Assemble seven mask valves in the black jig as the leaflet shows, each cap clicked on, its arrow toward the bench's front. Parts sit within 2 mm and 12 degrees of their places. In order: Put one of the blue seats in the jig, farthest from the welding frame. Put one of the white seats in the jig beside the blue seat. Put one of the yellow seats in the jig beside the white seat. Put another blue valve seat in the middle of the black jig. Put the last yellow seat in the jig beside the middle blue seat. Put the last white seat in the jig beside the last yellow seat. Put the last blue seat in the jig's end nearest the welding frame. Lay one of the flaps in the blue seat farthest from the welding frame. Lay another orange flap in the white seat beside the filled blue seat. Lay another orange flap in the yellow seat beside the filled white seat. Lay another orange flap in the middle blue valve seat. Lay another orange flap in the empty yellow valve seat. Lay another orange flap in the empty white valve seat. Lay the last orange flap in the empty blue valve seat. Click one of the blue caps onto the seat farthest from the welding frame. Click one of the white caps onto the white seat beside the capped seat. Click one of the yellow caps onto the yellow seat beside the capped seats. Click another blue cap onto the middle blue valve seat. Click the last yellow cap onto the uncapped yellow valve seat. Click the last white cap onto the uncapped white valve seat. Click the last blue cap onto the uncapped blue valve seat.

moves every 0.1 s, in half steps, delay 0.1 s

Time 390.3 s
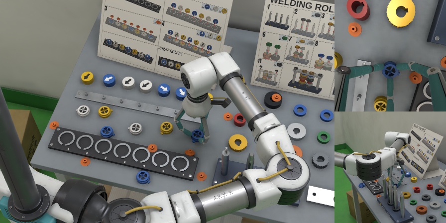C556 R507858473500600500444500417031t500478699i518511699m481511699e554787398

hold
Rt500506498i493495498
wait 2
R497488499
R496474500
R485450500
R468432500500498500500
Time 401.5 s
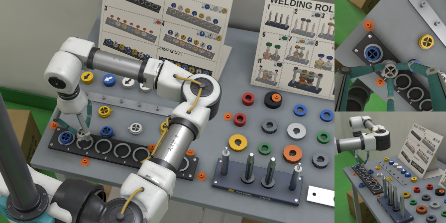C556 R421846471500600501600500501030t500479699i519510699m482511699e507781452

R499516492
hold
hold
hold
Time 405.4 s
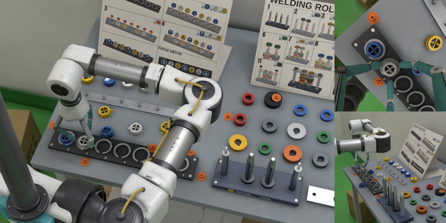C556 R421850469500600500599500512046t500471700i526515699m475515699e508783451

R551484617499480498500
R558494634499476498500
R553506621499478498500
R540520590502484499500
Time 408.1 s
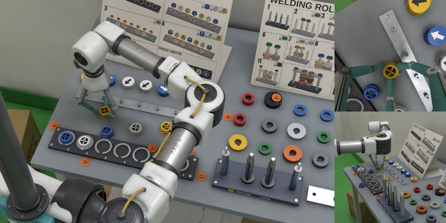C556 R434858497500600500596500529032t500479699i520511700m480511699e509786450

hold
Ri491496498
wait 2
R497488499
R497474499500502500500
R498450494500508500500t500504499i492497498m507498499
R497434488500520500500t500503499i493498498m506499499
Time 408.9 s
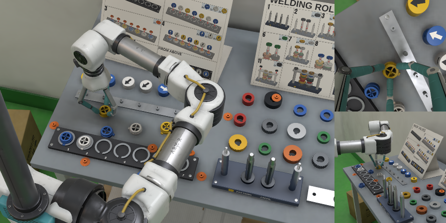C556 R434856497500600500596500528030t500480699i519511699m481510699e509786450

R498432473500550500500m506498499
R500442457500578500500
R499462444500602500500m507497498
R501480437500612500500
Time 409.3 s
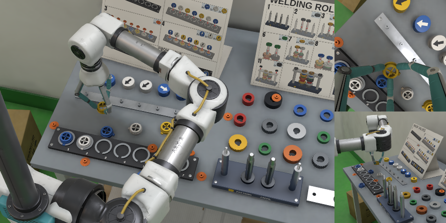C556 R434846493500600500600500499031t500480699i519511699m480511699e511781450

R501492437500618500500t500504500i492496498m509497498
R503496436500620500500t500504499i491496497m510496497
R500498435500620500500t500505499i490496497
R500498435498620501500
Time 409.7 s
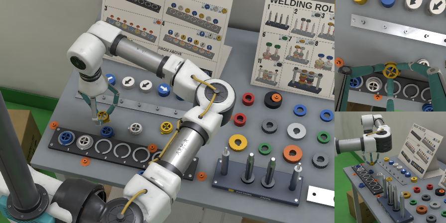C556 R435844482500600501578501438030t500480699i519511699m481511699e515780447

R500498435498620501500
R500500435498620501500
R501508437500618500500
R500518442500610500500
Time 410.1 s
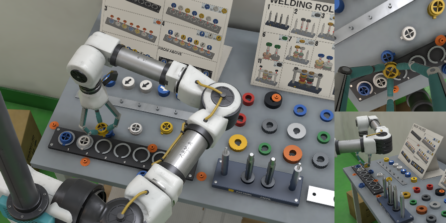C556 R435844472500600501522501402030t500480699i519511699m481511699e519781444

R499530455499586498500
R499536470497558499500
R498528484497530499500
Rt500502500i493498499m507498499
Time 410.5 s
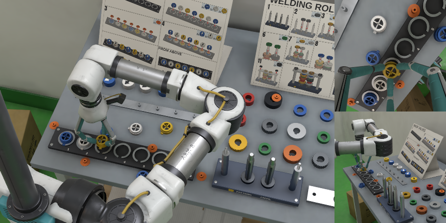C556 R436848465500600501478501402030t500480699i519511699m481511699e521783443

R499504496500504500500
Ri492498498m508498498
hold
hold
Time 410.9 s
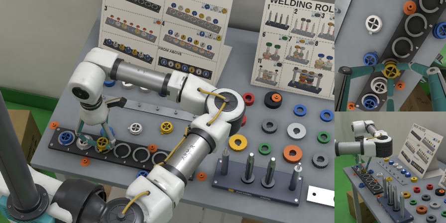C556 R436850464500600500472500404031t500480699i519512700m481511699e521784443

R496504500498500494500e494492507
R494510500496500491500
R492514501497500486500
R494514502497500488500
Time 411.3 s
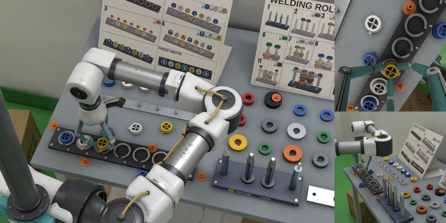C556 R436851464502600499472500404031t500480699i519512700m481511699e520783444

R494510500499500492500
R496506500
R494504500499504498500
R494502500500508500500
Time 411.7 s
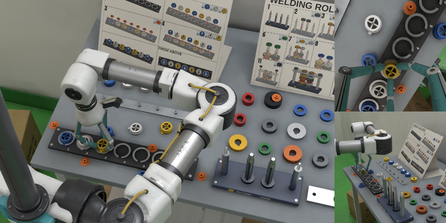C556 R436853465507600498472500404031t500480699i519512700m481511699e516783446

R494500500501512502500
R496500500503514503500
R497500499503508507500
R499502498504500509500
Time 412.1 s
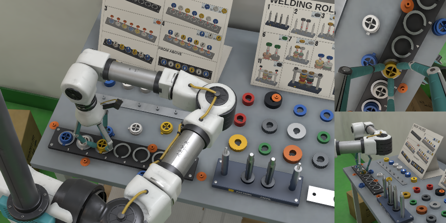C556 R435854465506600498466500406031t500480699i520511700m482512699e516784446

R503502497503490512500i490499498m506496498
R505504496502486510500t500503499i489498497m506495498
R503504497503488507500t500504499i488497497m507495498
Rt500503499i490497497m507497498
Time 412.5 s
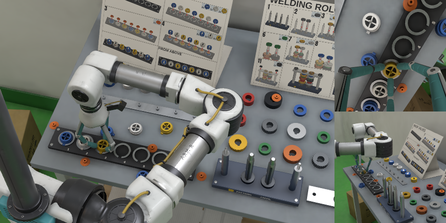C556 R435855464500600500471500404030t500480699i519512699m481511699e520785443

Rt500502499i493497498m506499498
Rt500503499m508498498
Rt500504499i492496498m510497498
Rt500505499i491495498
Rt500502499i495498499m505499499
Rt500499500i500501500m500500499
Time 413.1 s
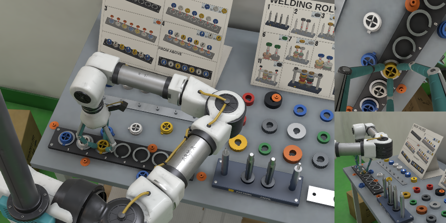C556 R436855464499600500472500404031t500479699i519512699m480511699e522786442

Ri501501500m499501500
Rt500498500i502501500m498501500
Rt500497500i502501500m498501500
R497498499t500497500i502501500m498501500
Rt500494500i505502500m496503500
Rm497502500
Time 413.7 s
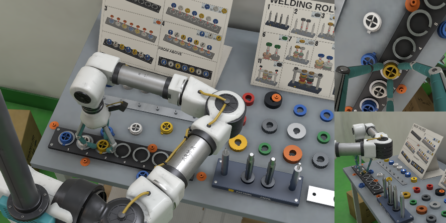C556 R436855464499600500472500404038t500476699i522514699m477513699e522786442

hold
Ri501500500
R497492499t500499500
R497478499
R502462495500496500500
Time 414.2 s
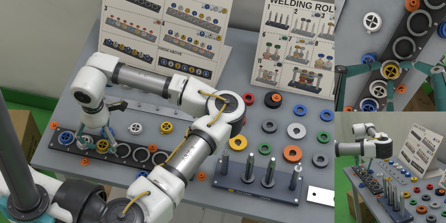C556 R436855464499600500472500404046t500471699i525515699m475514699e522786442

R509448490500488500500
R529450471499468498500
R559466448499440498500
R584484425499416498500
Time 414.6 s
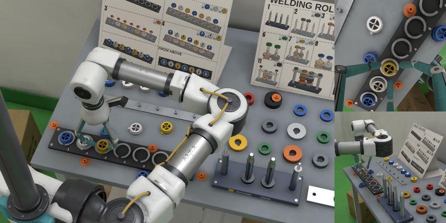C556 R437848463499600501479500402046t500470699i525515699m475514699e523782441

R603494412500400500500
R607498406500394500500
R605498406499394498500
R588506419499408496500
